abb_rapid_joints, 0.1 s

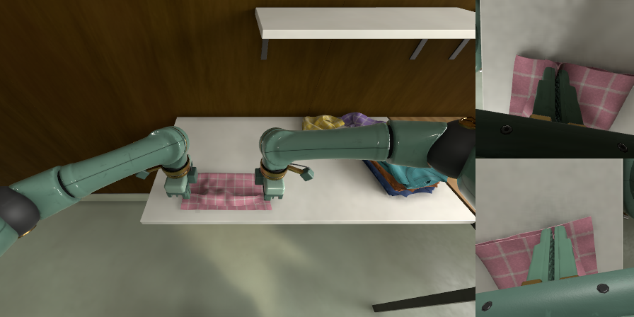R joints 94 24 -106 96 106 -86 9, 487 -90 776, 0 0 -100, -100 0 0, 2. L joints 68 34 -71 100 101 -115 9, 491 157 778, 0 1 -100, 100 0 0, 3. Torso joints 248. Base. Head 0 48. Camera 184 0 1280, 67 0 -74, 0 -100 0
T_ROB_R: MoveAbsJ [94.2,24.3,-106.0,96.0,105.8,-85.5,9.2], vmax, fine, tool0;
T_ROB_R: g_MoveTo 2.5;
T_ROB_L: MoveAbsJ [68.3,34.2,-71.2,100.3,100.7,-114.8,8.7], vmax, fine, tool0;
T_ROB_L: g_MoveTo 2.5;
Set_torso [247.6];
Set_base [0.0,0.0,0.0];
Set_head [0.1,47.9];

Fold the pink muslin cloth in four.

T_ROB_R: MoveAbsJ [94.0,24.2,-106.0,96.0,105.6,-85.4,9.2], vmax, fine, tool0;
T_ROB_R: g_MoveTo 0.0;
T_ROB_L: MoveAbsJ [68.1,34.1,-71.2,100.3,100.4,-114.6,8.5], vmax, fine, tool0;
T_ROB_L: g_MoveTo 0.0;
